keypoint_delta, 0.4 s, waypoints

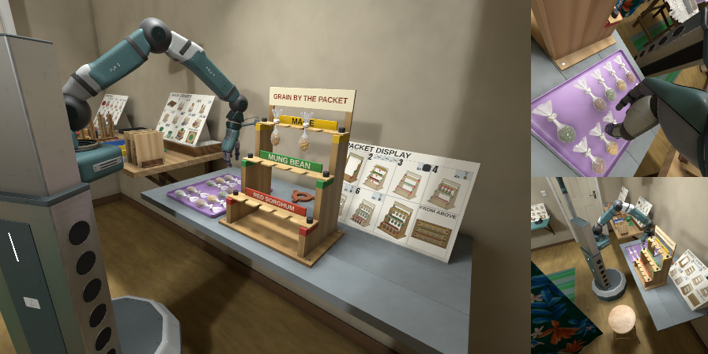R -124 299 1055, 11 90 41, -48 41 -78, 20, tips 15 23 124, 16 71 125, 6 43 74. Base. Camera 446, 1 33 95, 100 -4 0

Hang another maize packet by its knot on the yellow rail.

R489557608469535428452506420t500500500i500500500m500500500 B500500500
